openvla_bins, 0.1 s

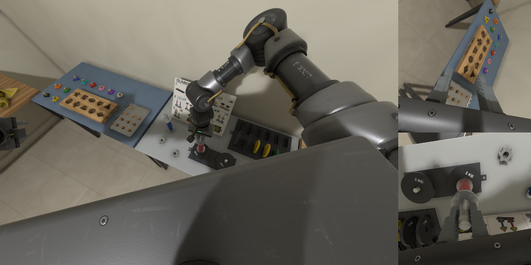R 10 25 682, 0 47 88, -95 -27 15, 18. L -708 -13 536, -43 -16 89, 6 -99 -15, 40. Base. Head -14 62. Camera 860, 0 -47 -88

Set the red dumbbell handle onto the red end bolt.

127 130 131 128 128 128 0 128 128 128 128 128 128 93 128 128 128 128 128
